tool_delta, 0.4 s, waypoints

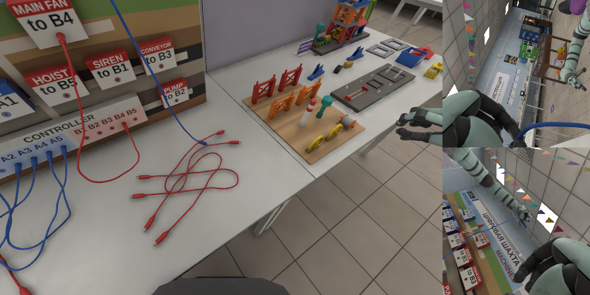R 304 245 229, -68 50 54, -61 -79 -4, 7, tips 15 26 90, 15 54 91, 5 36 62. L -138 -39 337, 54 78 32, -83 44 34, 0, tips 14 -32 90, 16 -44 91, 5 -38 53. Base. Head 0 41. Camera 507, 0 80 60, 100 0 0

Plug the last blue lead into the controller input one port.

R500500500500500500499t500500500i500500500m500500500 L501471435519489480501t501489494i502509494m500500500 B500500500 E501500
